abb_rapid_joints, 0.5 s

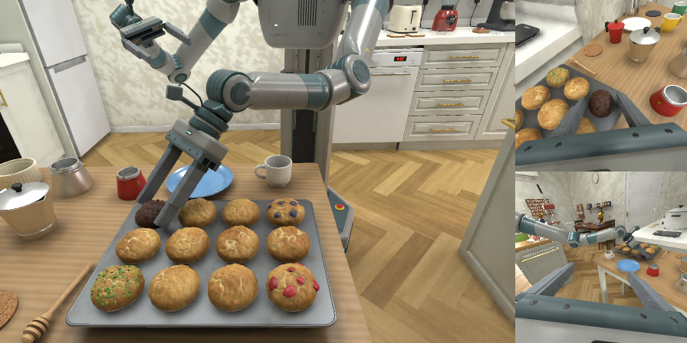R joints 0 43 28 126 -68 81 -25, 448 -295 247, 34 89 -29, 88 -41 -24, 128. L joints 56 1 -41 56 -150 56 5, 897 -32 50, 63 -34 -69, -47 -88 0, 75. Torso joints 745. Base. Camera 1227 325 383, -79 -35 -51, -39 92 -3
T_ROB_R: MoveAbsJ [-0.1,42.9,27.8,126.4,-67.8,80.9,-24.6], vmax, fine, tool0;
T_ROB_R: g_MoveTo 128.0;
T_ROB_L: MoveAbsJ [56.0,1.0,-40.8,56.0,-149.8,55.6,5.4], vmax, fine, tool0;
T_ROB_L: g_MoveTo 75.1;
Set_torso [745.1];
Set_base [0.0,0.0,0.0];

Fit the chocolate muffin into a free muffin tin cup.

T_ROB_L: MoveAbsJ [56.1,3.2,-40.6,63.8,-149.7,61.7,8.1], vmax, fine, tool0;
Set_base [0.2,0.0,0.0];
